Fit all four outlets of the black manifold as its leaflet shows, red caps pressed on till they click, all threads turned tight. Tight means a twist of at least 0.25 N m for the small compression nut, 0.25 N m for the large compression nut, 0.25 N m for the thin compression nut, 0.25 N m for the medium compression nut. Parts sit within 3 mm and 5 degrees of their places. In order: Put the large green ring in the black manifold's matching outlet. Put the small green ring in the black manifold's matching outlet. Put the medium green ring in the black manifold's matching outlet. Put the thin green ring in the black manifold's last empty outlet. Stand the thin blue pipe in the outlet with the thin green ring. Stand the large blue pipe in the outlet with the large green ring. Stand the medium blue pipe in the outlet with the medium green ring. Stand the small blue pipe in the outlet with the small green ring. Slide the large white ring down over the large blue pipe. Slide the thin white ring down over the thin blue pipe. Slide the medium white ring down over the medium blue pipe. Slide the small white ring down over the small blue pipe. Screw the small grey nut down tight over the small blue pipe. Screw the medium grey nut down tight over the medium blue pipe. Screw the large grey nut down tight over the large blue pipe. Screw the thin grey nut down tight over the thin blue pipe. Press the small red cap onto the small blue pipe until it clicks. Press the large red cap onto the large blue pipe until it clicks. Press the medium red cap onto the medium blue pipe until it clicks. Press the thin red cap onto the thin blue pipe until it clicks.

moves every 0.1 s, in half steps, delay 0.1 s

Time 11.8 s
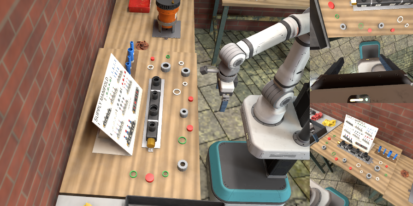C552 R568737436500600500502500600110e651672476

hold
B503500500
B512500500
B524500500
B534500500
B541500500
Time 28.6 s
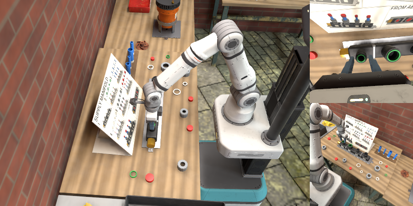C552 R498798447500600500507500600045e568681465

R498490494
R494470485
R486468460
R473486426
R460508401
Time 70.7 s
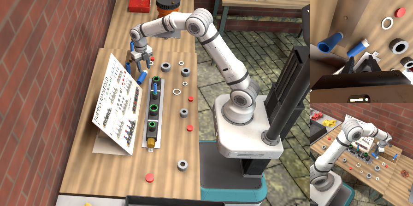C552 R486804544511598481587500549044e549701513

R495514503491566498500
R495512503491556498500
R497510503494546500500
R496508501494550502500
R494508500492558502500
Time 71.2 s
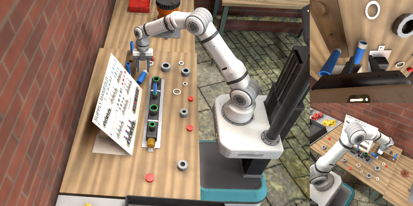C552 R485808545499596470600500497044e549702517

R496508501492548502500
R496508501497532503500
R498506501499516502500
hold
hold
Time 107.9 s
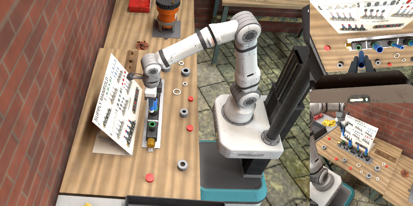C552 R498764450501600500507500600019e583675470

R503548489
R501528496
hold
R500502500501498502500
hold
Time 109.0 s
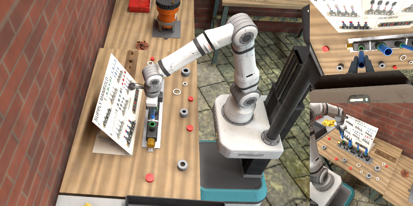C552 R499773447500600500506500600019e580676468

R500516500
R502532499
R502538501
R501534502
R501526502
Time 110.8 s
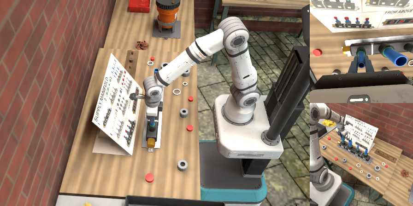C552 R499790447500600499506501600019e573678466

hold
hold
hold
hold
hold
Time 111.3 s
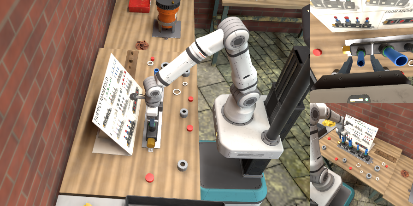C552 R499790447500600500506500600055e573678466

R500478500
R498438501
R506418517
R522426544
R535456570
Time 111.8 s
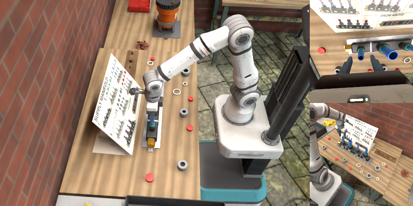C552 R499780448500600500506500600055e578676468

R543490588
R547520595
R548532597
R547538595
R547538593
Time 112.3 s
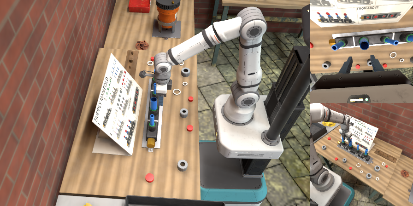C552 R510778471500600499506501600055e591673474

R545540594
R545540594
R547544593
R546548591
R543554588
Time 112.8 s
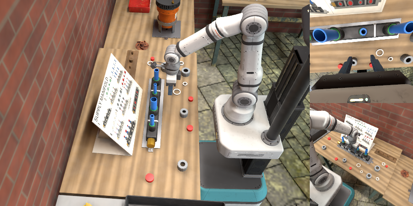C552 R522789495500600499507501600055e593673479

R540562583
R533570570
R524574552
R515566533
R508548516
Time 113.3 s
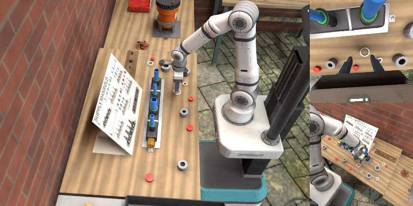C552 R531805515500600499507501600055e584675488

R503528505
hold
hold
hold
hold
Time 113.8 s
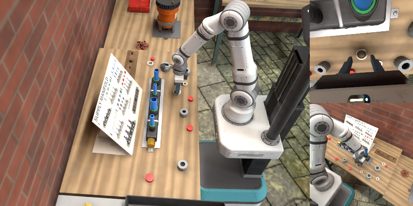C552 R532812517500600500506500600055e579677492

hold
R498520501
R499536502
R499540502
R500530500
R500516500
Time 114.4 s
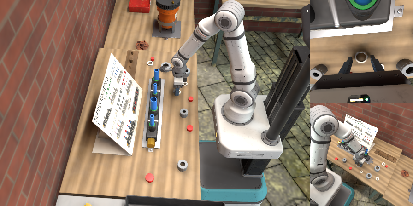C552 R532818517500600500507500600055e574680495

hold
R500500500
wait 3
R500500500500500500482
hold
hold
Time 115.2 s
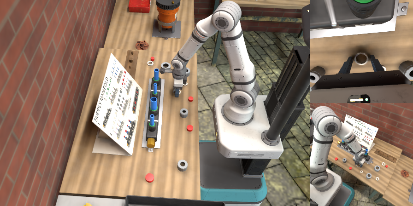C552 R532821517500600500507500600055e572681496

hold
hold
hold
R500486500
R500462500
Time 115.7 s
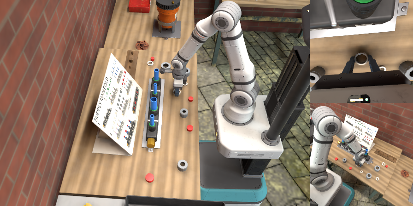C552 R532821517500600500507500600042e572681496

R497432495
R490408486
R478396473
R469398459
R459412445
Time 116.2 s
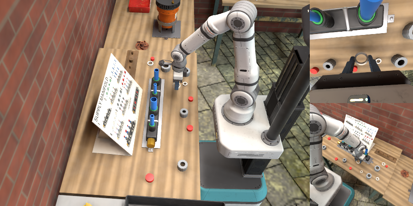C552 R530802514499600500507500600041e586675486

R451426432
R443438422500500500500
R439452417
R436460413
R433466410
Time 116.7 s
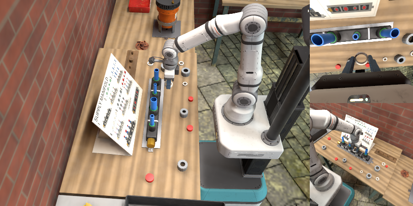C552 R517783496500600501507499600041e593673479

R436470413
R442478420
R453492438
R469506460
R484512479
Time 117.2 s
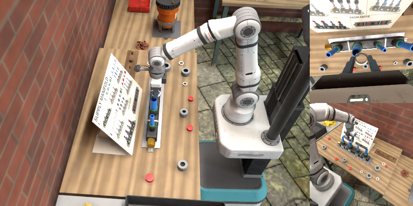C552 R502776475500600501507499600041e584674475

hold
hold
hold
hold
hold
R500512500
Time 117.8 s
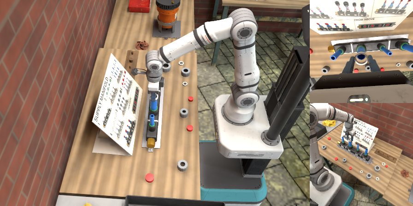C552 R500777472500600500506500600041e582675475

R502522499
R502526499
R500522500
R500532500
R500546500501500502500
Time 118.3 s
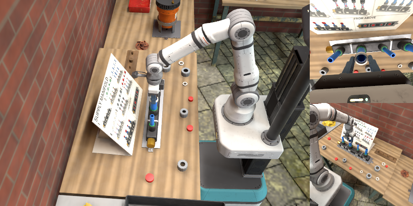C552 R500782472500600500506500600042e580676474

R501556502
R502556501
R500546500
R500534500
R500518500
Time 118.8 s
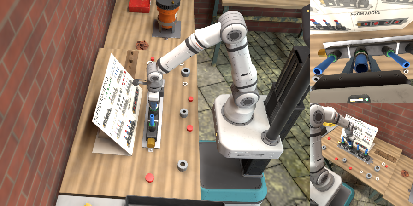C552 R500795472499600500507500600041e573678474

hold
hold
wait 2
R500502500500500500510
hold
hold
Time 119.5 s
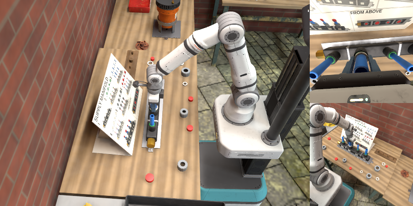C552 R500797472499600500507500600043e571679474

hold
R502486499
R500462500
R500434500
R500410500
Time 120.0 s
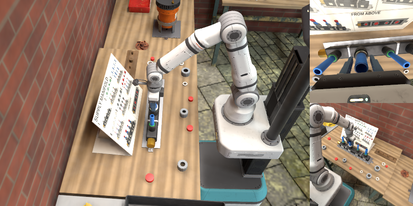C552 R500793472499600500507500600051e573678474

R510408514
R526428537
R544466559499500498500
R554504573
R557530578
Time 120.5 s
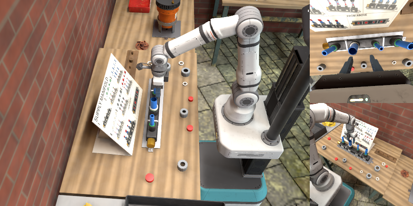C552 R507776481499600500506500600051e588674476

R557544576
R556548574
R556548574
R556548574
R556550574
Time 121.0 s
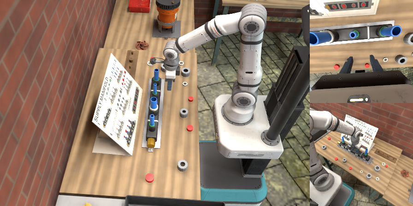C552 R521788501499600500506500600051e592673480

R556550574
R556550574
R556550574
R554550573
R550550566
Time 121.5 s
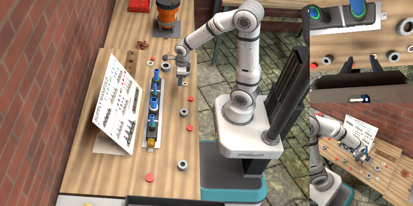C552 R536801521499600500506501600051e590674486

R542548557
R529542542
R517534525
R509522510
hold
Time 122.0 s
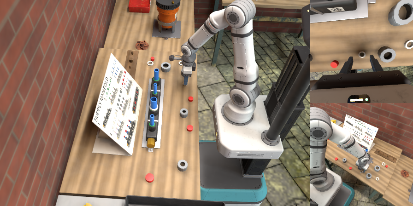C552 R544812532499600500506500600051e584677497

hold
hold
hold
hold
R498518501499500498487
R499536502
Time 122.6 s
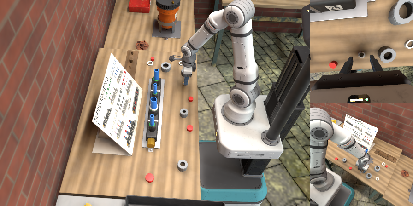C552 R545813532500600500506500600051e584677497

R499540502
R500530500
R500516500
R500506500
hold
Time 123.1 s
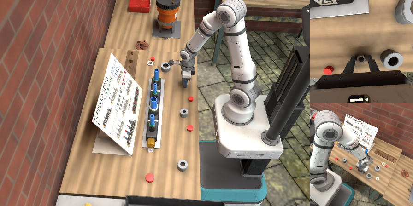C552 R544821533500600500506500600038e578681503

hold
hold
R500500500500500500483
hold
hold
hold
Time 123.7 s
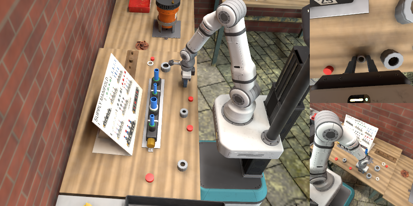C552 R544821533500600500506500600027e577681503

R500496500
R495478497
R487454491500500500495
R469434475
R451424461
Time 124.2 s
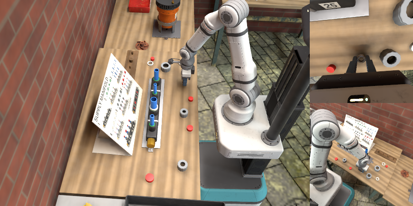C552 R543816532500600500506500600026e580679500

R440424452
R435428449
R433430447
R432430445
R432430445
